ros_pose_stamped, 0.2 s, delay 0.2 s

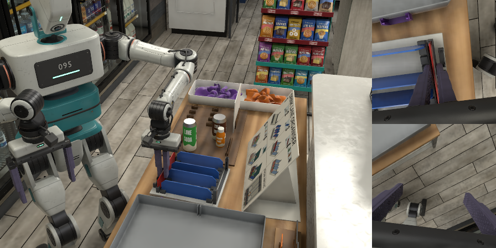R 518 -245 237, 0 0 -100, 0 -100 0, 128. L 482 161 54, 0 1 -100, -83 -56 -1, 13. Base. Camera 1419 -470 968, -67 52 -53, 62 78 -1
right_pose: {position: {x: 0.5180, y: -0.2450, z: 0.2375}, orientation: {x: -1.000, y: 0.000, z: 0.000, w: 0.000}}
right_gripper: {position: 0.1280}
left_pose: {position: {x: 0.4818, y: 0.1614, z: 0.0543}, orientation: {x: -0.884, y: 0.467, z: 0.001, w: 0.004}}
left_gripper: {position: 0.0127}
base: {forward: 0.0000, left: 0.0000, turn_left: 0.000}

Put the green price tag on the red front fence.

right_pose: {position: {x: 0.5180, y: -0.2451, z: 0.2374}, orientation: {x: -1.000, y: 0.000, z: 0.000, w: 0.000}}
left_pose: {position: {x: 0.4642, y: 0.1726, z: 0.0935}, orientation: {x: -0.884, y: 0.467, z: -0.002, w: 0.000}}
base: {forward: 0.0000, left: -0.0001, turn_left: 0.000}
